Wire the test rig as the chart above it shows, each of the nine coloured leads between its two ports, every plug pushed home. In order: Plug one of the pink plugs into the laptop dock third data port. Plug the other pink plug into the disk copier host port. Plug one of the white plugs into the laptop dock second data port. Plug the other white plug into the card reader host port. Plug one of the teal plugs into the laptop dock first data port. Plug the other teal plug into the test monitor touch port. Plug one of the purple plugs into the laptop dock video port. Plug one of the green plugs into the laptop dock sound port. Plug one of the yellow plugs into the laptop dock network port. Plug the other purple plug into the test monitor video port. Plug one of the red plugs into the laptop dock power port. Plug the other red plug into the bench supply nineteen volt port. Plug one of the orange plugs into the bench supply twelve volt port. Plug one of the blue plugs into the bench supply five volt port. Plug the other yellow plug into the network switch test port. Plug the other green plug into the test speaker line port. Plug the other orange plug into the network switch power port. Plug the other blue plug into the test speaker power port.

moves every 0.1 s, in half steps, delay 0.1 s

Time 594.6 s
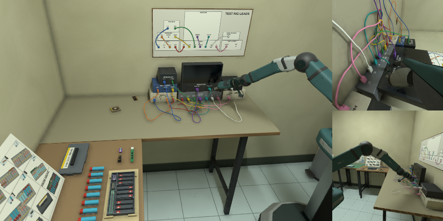C530 R597672625509563577401498513000t533578594i531610621m505540564e666588525

Ri495499501
hold
hold
R506500508i494500500
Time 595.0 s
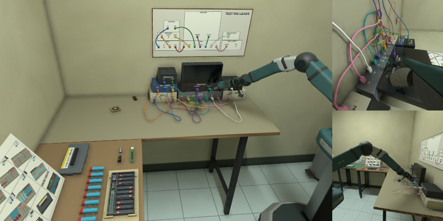C530 R596672625508563577401498513000t533578594i530609621m505540564e666588525

R503500505
R503496497501500501500
R505490486i496501500
R511478467500498500500i499501500
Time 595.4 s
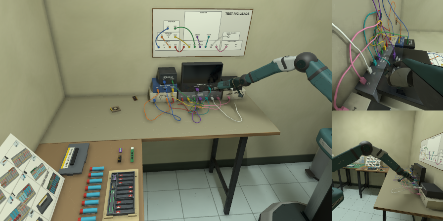C530 R596672624508563577401497512000t533578594i526609622m505540564e666587525

R516462445i503501500
R521446422497496500500i504500500
R524438409496496502500
R526438401486500504500
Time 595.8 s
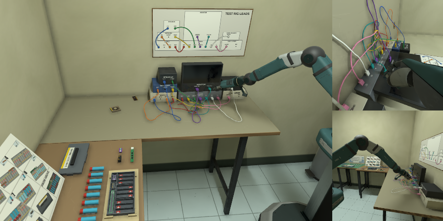C530 R598665614506563577401497510000t533578594i527610621m505540564e669577518

R528446396476506506500
R527454393464512508500
R527462391457518510500
R527464391452522509500
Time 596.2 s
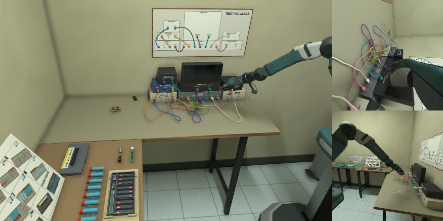C530 R604654592505574567401494513000t533578594i528610622m505540564e678562503

R525466394452524506500
R520470408459522504500
R515478428468518503500
R507488458
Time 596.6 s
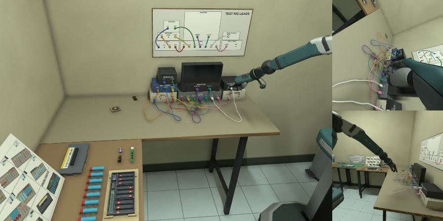C530 R609648570508591541405495530000t533578594i528610622m505540564e687554490

R502496483492504501500
hold
R500500500499500499500
R500500500
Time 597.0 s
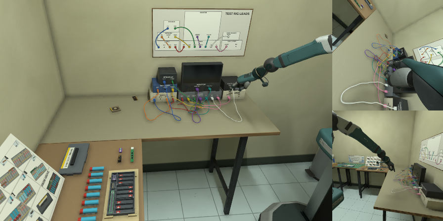C530 R610646565509594533406497534000t533578594i528610622m505540564e689553488

hold
Rt499494508i499499500m500499504
Rt497473523i497498501m500500523
Rt490436532i494497502m499526552
Rt487425523i494497502m499559555
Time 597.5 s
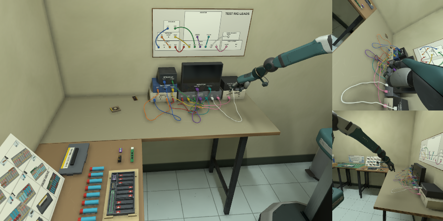C530 R610646565509594533406497534000t532571603i527609622m505538570e689553488

Rt486440509m499558537
Rt490463496m500540511
Rt494482496m500520500
Rm500511499
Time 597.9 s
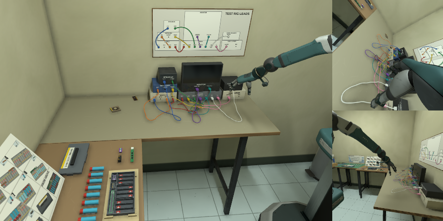C530 R610646565509594533406497534088t518497626i522606624m504595626e689553488

Rm500507500
hold
hold
hold
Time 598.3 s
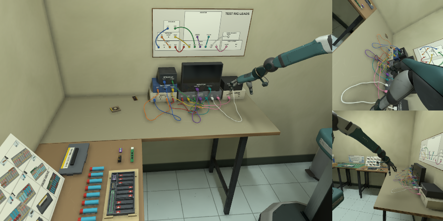C530 R610646565509594533406497534096t515488623i522606624m504606625e689553488

hold
hold
hold
hold
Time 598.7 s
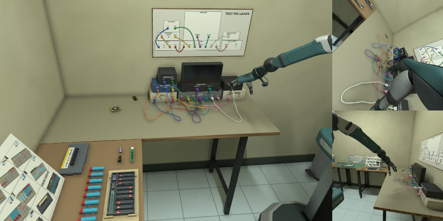C530 R610646565509594533406497534096t515488623i522606624m504606625e689553488

hold
